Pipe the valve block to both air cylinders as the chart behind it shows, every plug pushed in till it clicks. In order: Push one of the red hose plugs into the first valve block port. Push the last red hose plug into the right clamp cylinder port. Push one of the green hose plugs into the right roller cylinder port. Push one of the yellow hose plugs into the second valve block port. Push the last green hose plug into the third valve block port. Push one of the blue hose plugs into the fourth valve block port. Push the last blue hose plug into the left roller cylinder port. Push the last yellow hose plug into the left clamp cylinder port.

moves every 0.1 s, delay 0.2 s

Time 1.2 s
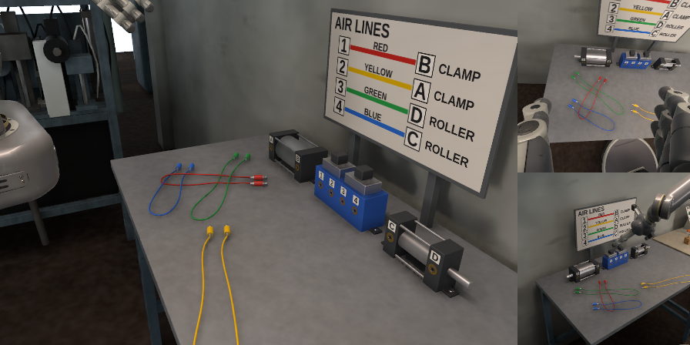C525 R423521516565574518536490407152t500408676i530590678m500590678r470590678e396429416

hold
B505500500
B518500500
B531500500
B535500500
B529500500
B515500500
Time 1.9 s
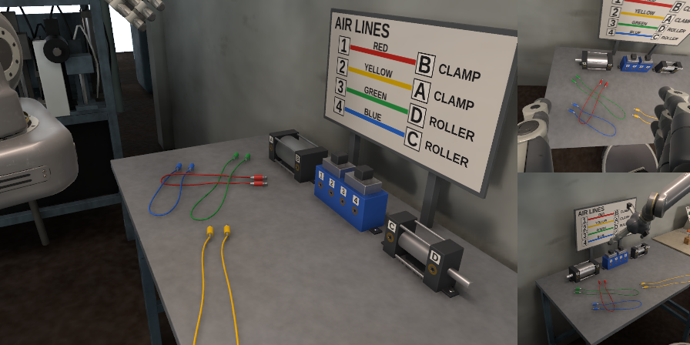C525 R430521521565574518536490407152t500408676i530590678m500590678r470590678e402429420

hold
hold
hold
hold
hold
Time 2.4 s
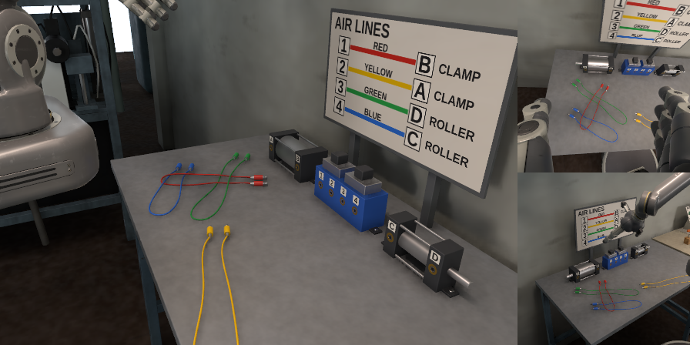C525 R434521525565574518536490407152t500408676i530590678m500590678r470590678e408429425

hold
hold
Ri500505498r500505498
Ri500516492r500516492
Ri500522488r500522488
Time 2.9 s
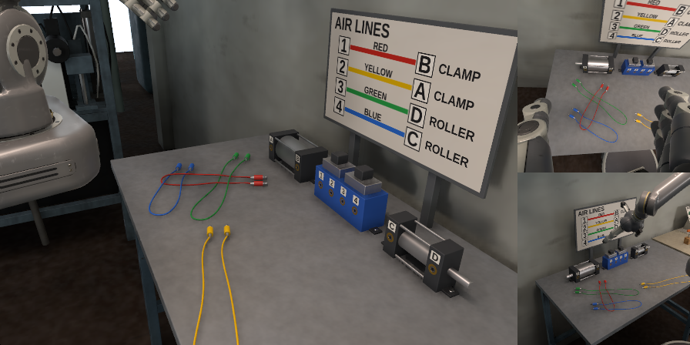C525 R435521525565574518536490407152t500408676i530590678m500590678r470590678e408429425

Ri500523486r500523486
Ri500516489r500516489
Ri500513490r500513490
Ri500509493r500509493
hold
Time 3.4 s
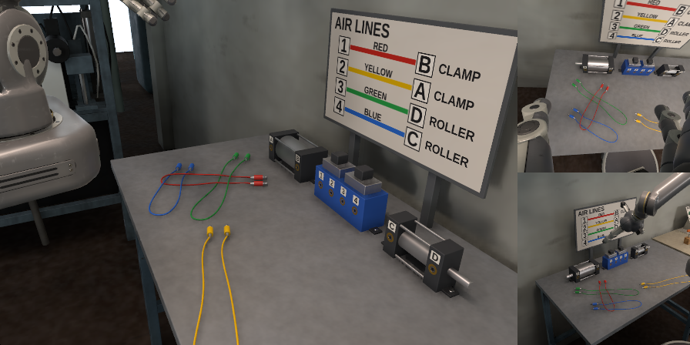C525 R435521525565574518536490407152t500407676i530618663m500590678r470618663e408429425

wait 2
R501500500
R503500501500499499500
R504500502500499498500
R505500502500499497500
R506500503500498497500
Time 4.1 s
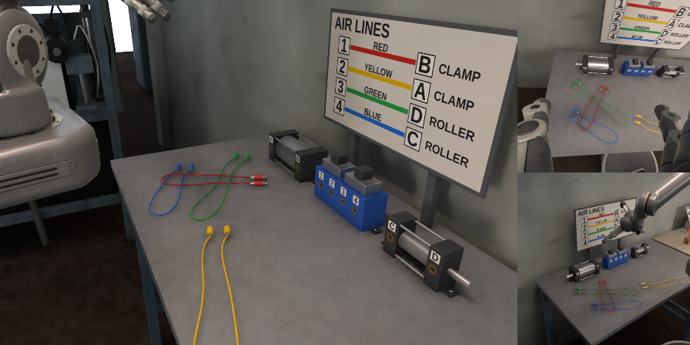C525 R436521525566573518537490408152t500407676i530625657m500590678r470625657e408429425

R508500504501498497500
R509500504501498496500
R509499505500497495500
R509499506500497495500
R511499506501497494500
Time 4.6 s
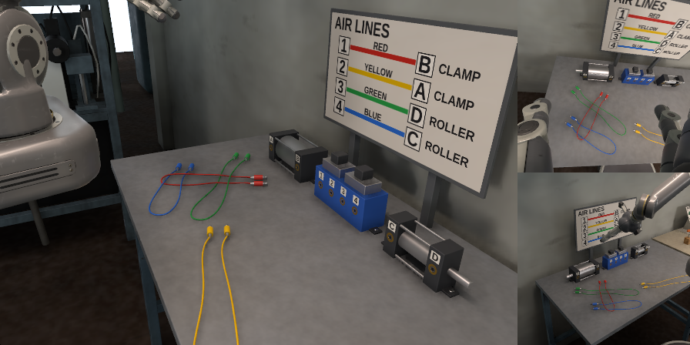C525 R440521527570568521539487409152t500407676i530625657m500590678r470625657e408429426

R512499507501496493500
R511499508500495493500
R511500508500494493500
R512500509500494493500e497501503
R512499509500494492500
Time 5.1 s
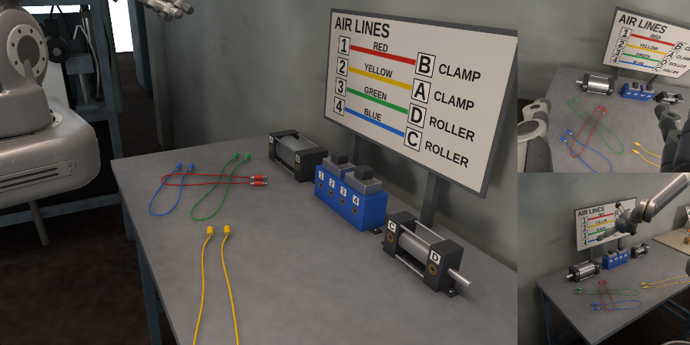C525 R446520532576560527545483412152t500407676i530625657m500590678r470625657e409430429

R510498511500493492500
R510499512500492491500
R510500512500492491500
R508501512500491491500
R506501513499490491500e497502505
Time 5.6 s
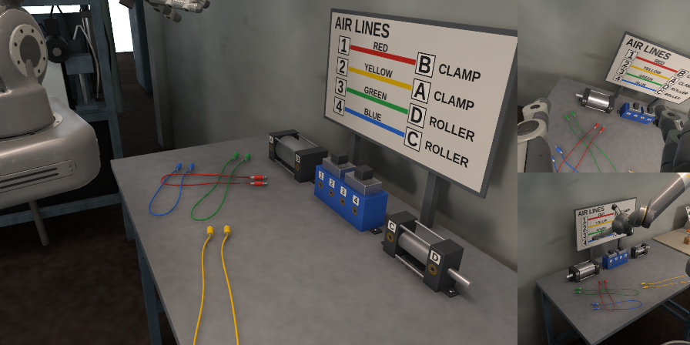C525 R452520538580548536552474419152t500407676i530625657m500590678r470625657e409431432

R505502513498490491500e496502506
R504502514498489491500e498502507
R503504514498489491500e500503507
R500505514498488491500e500503507
R498507514497487491500e499503507
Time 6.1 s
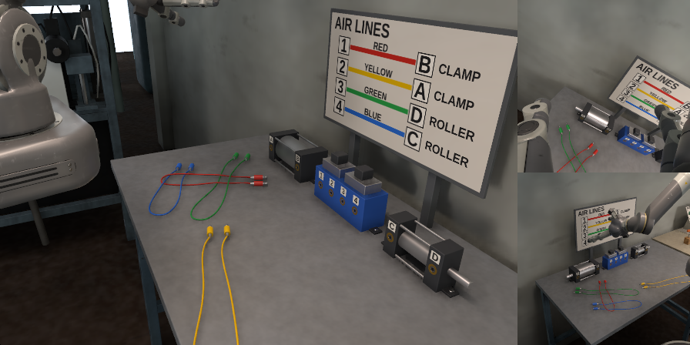C525 R455520546579536550561462431152t500407676i530625657m500590678r470625657e408432435

R496508514496486491500e499503508
R495510513496486491500e499503508
R493512512495486492500e499504508
R490515511494485492500e498504508
R489516510494485492500e498504508
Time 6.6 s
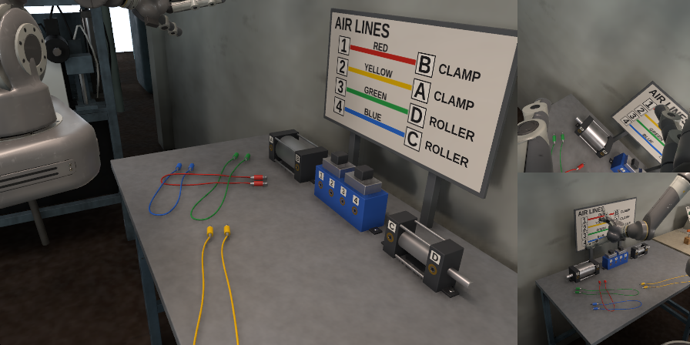C525 R453525554570527566568446451152t500407676i530625657m500590678r470625657e408434440

R489517509494485492500e499505508
R488519509493485492500e499505509
R489520508493485492500e499505510
R489521507493484492500e500505510
R490521507492484492500e501506510
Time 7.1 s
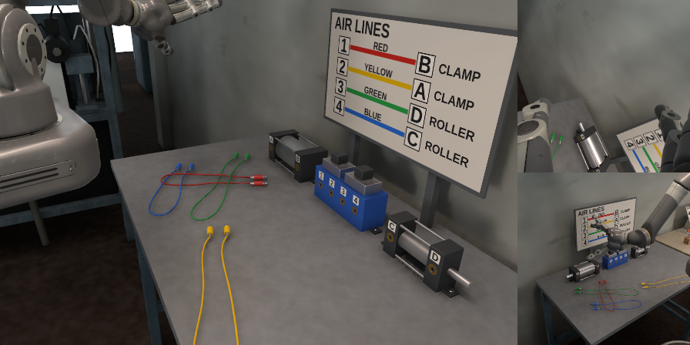C525 R446535560553527580568430478152t500407676i530625657m500590678r470625657e406437445

R492520508492485492500e501506510
R493520508493485491500e502507512
R495520508493485491500e503508513
R498520507493486491500e504509513
R500519507493486490500e505509513
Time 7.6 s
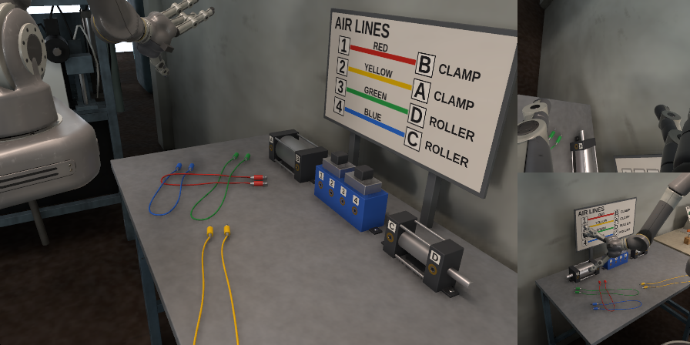C525 R441546565533532589557418508152t500407676i530625657m500590678r470625657e406440451

R502520506493486490500e506510513
R503521506493486490500e507511513
R504522504493486491500e507511513
R506523501493486491500e507511514
R507524499492486490500e508511513
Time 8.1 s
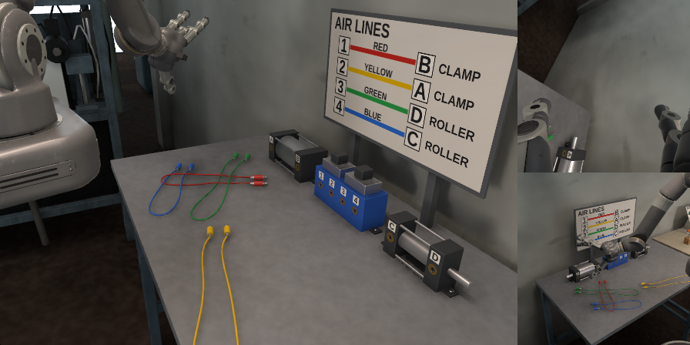C525 R441558569516539591535412532152t500407676i530625657m500590678r470625657e409446459

R507526497492486490500e508512512
R508527495492486491500e508512512
R510528492491487491500e508511512
R510527490490487491500e507511511
R511528487490487491500e507511510
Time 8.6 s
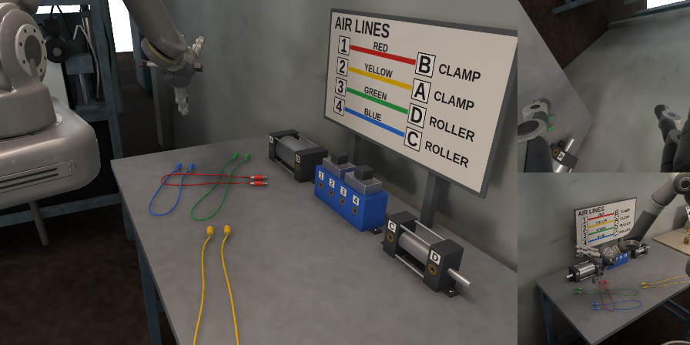C525 R444573567501551586507414551152t500407676i530625657m500590678r470625657e412452466

R512529485490488491500e508512510
R513529484490488492500e508512509
R514528483489489492500e507512509
R515527481489490493500e506511509
R516526480489491494500e506512509
